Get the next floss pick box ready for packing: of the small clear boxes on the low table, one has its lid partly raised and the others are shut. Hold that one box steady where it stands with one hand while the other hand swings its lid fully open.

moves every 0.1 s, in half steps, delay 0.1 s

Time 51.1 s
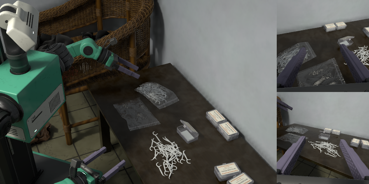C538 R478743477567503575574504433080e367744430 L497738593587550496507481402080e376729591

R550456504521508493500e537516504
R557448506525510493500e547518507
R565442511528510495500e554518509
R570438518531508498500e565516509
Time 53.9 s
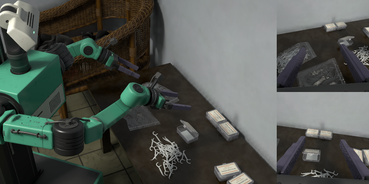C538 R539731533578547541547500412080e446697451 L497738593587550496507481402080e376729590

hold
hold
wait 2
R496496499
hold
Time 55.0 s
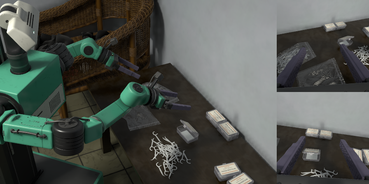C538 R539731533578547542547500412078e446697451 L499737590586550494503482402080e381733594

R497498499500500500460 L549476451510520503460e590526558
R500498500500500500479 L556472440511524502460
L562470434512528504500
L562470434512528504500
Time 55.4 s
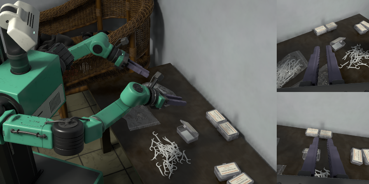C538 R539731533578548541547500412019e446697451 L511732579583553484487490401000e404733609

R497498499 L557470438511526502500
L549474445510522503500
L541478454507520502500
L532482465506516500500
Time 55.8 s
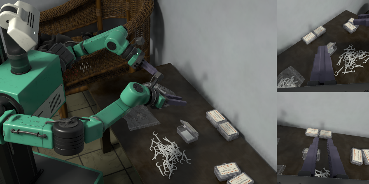C538 R539731533578548541547500412019e446697450 L523727566577558474469497405000e425724617

L522486473504512501500
L509492484
hold
hold
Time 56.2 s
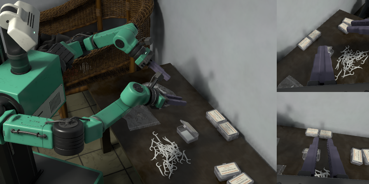C538 R539731533578548541547500412019e446697450 L527725562575559470463500407000e430720618

hold
L500498500
hold
R497500499 L497500499
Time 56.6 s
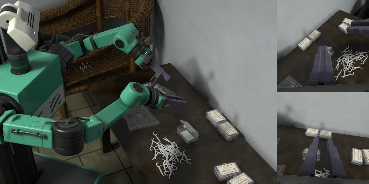C538 R539731533578548541547500412019e446697450 L527725562575559470463500407000e430720618

R497508499e500514500 L497508499e499504503
R497520499e500526500 L497520499e501516502
R499532498e500536500 L499532498e503532501
R500540500e501542502 L500540500e500542500
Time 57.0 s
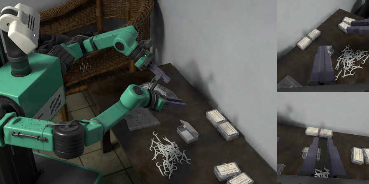C538 R539736533578548541547500412019e446702450 L527730562575559470463500407000e430724618

R498550501e501548502 L498548501e497546499
R497550499e500550500 L497550499e496546499
R497544499e500546500 L497544499e500542500
R499538498e500542500 L497538499e502542499
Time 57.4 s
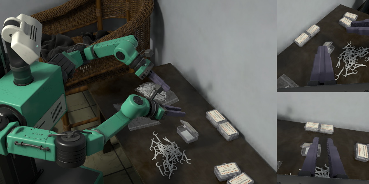C538 R539747533578548541547500412019e446712450 L527741562575559470463500407000e429734618

R498538501e501540502 L497538499e502540499
R497536499e500538500 L497536499e502538499
R497536499e500540500 L498538501e500538500
R499534498e500540500 L498536501e503538501
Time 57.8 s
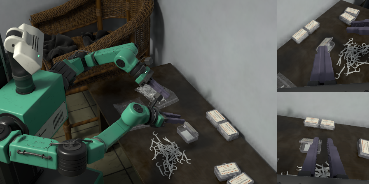C538 R539755533578548541547500412019e446721450 L527749562575559470463500407000e429743618

R500540500e501542502 L497538499e503542501
R498542501e501544502 L497542499e502544499
R497542499e500544500 L499542498e502544499
R497540499e500542500 L500540500e502540499
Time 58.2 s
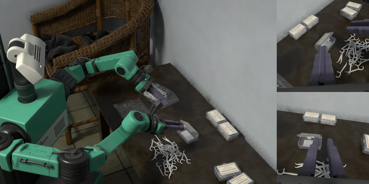C538 R539765533578548541547500412019e446731451 L527759562575559470463500407000e429752618

R497538499e500540500 L498538501e500540500
R498538501e501542502 L497538499e500540500
R500536500e501540502 L497534499e503538501
R499526498e500532500 L499526498e507536502
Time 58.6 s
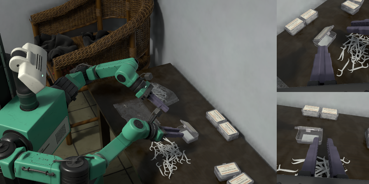C538 R539774533578548541547500412019e446740451 L527768562575559470463500407000e429761618

R497514499e500520500 L500514500e506524500
Re502504499 L498502501
hold
hold
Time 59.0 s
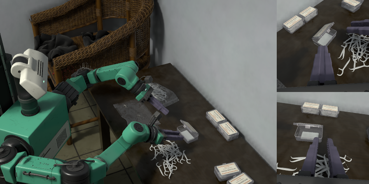C538 R539775533578547541547500412019e446742450 L527769562575559470463500407000e430764618

hold
R508506504 L503504497
R518512511 L507508495
R526516514499500503500 L511512496
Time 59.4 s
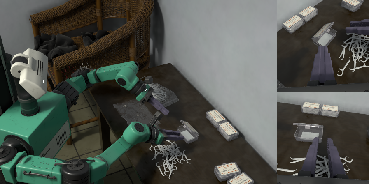C538 R541777534578548541547500412019e446743453 L528771561575559470463500407000e430764618

R529518515497500503500 L513516494
R531520517497502503500 L516516492
R531524517499502504500 L518518492502502499500
R531522517 L516518492
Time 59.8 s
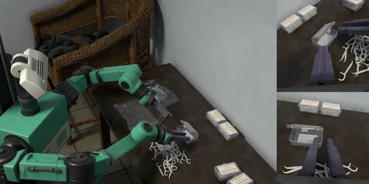C538 R548782538576551540547500412019e448743464 L532775560575559470462500407000e433762619

R529520515 L514518493
R524516513 L513516494
R516514509 L513512494
R508508506 L509508495
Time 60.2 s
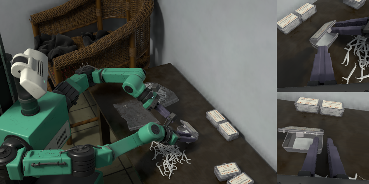C538 R554786541576551540547501412019e448746474 L535779558574559470462500407000e435760619

R504506501 L505504496
hold
R498498501
L499498498
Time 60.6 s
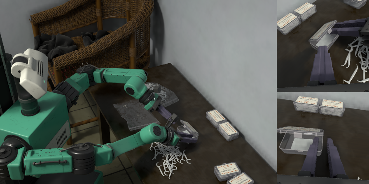C538 R554787541576551540547501412019e447747476 L536779558575559470462500407000e436760619

hold
R497498499500500500496 L500500500
L506504498
L513508494
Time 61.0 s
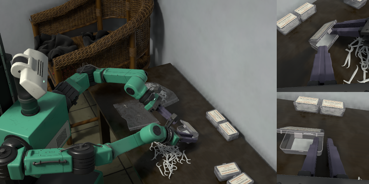C538 R554787541576551540547501411018e447747476 L537780558575559470462500407000e436759619

L518510492
R499498498499500498496 L518510492
L516510492
R497498499500500500497 L514510493500498500500
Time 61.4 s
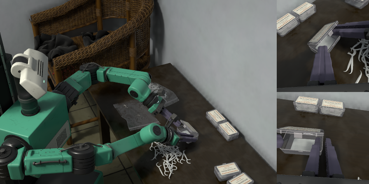C538 R555787541576551540547500412011e447747476 L541783556574559470462500407000e440755618

L514510493
R497496499500500500497 L513506495
L508494497
L504482499
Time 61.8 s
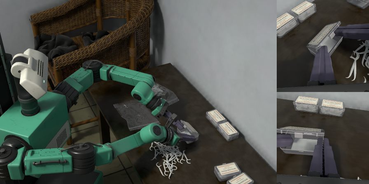C538 R555787541576551540546500411001e447747476 L544784555575560470463500407000e443751618

L507474502
L511472507
L516474509
L521474512
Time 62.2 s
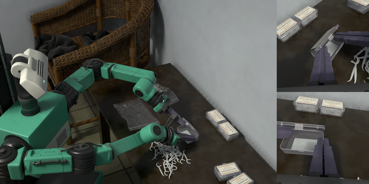C538 R555787541576551540547500411001e447747476 L547779556575560470463500407000e445749618

L526480514
L529486517
L531496517
L529504517
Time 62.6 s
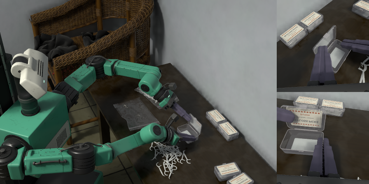C538 R555787541576551540546500411001e447747476 L554777560575560470463500407000e448744617

L527510516
L526516514
L521520512
L514522510
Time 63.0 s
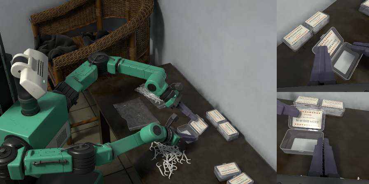C538 R555787541576551540546500411001e447747476 L560780563575560470463500407000e451740615

L508522506
L505520502
L503514501
L500508500
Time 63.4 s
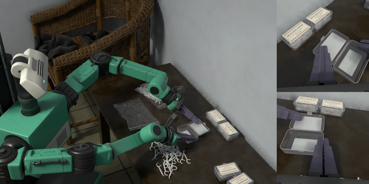C538 R555787541576551540547500411001e447747476 L561785564575560470463500407000e453739614

L497502499
L496496499
L494484500
L492478503
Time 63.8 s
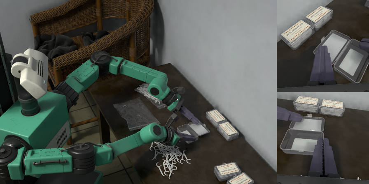C538 R555787541576551540547500411001e447747476 L561785564575559470463500407000e453739614

L494484502
hold
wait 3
L497496499
L497494497
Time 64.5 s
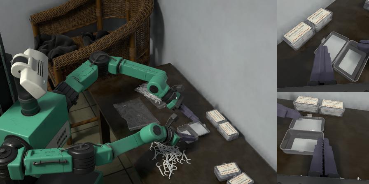C538 R555787541576551540547500411001e447747476 L561783564575559470463500407000e452740615

hold
hold
hold
R497498499500500500539 L492486503500500500540
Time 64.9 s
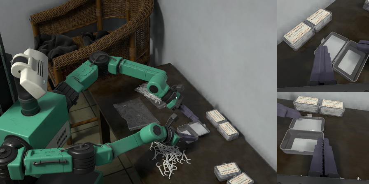C538 R555787541576551540547500411001e447747476 L560783564575559470463500407000e452740615

L487476505
L483470506
R496496499 L483468506
R492492496 L479468507
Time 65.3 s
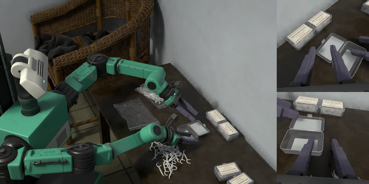C538 R554787541576551540547500411040e447747476 L557777565575559470463500407040e449744616

R487486492 L475468509
R476478487 L474468509
R469470483 L473468507e483518506
R464460481 L474468509
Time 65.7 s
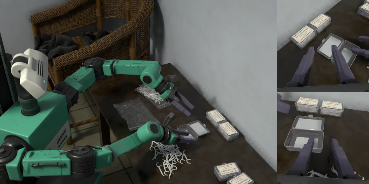C538 R550783539576551540546500411040e448744467 L552770567575559470463500407040e445750618

R459452478 L474470509
R459450478 L475468509
R462454482 L477470508
R466460482 L479476507
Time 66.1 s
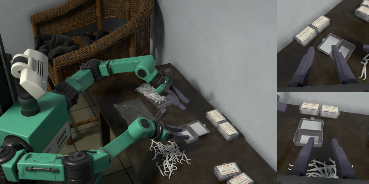C538 R542773534576551540546500411040e447737455 L547764570575559470463500407040e442753618

R471466485 L481480507
R476472487 L484482503
R482478491 L488486502
R490488495 L492490503
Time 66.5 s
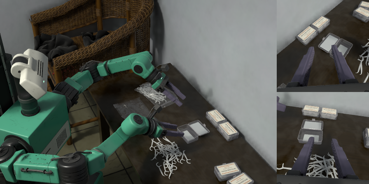C538 R537767532576551540546500411040e445733450 L544761571575559470463500407040e441755618

hold
hold
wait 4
R497496499 L499498498
hold
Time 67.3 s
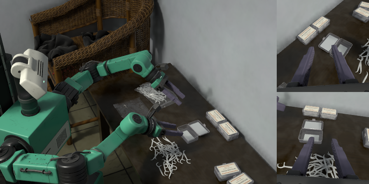C538 R536766532576551540547500411040e444732449 L544760571575560470463500407040e441755618

L497498499
hold
hold
hold
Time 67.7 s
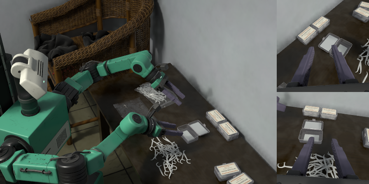C538 R536766532576551540547500411040e444732449 L543760571575560470463500407040e441755618

hold
hold
hold
hold
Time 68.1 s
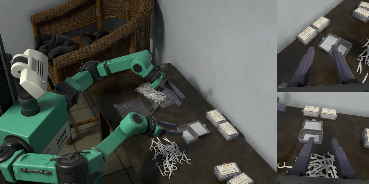C538 R536766532576551540547500411040e444732449 L543760571575560470463500407040e441755618

done
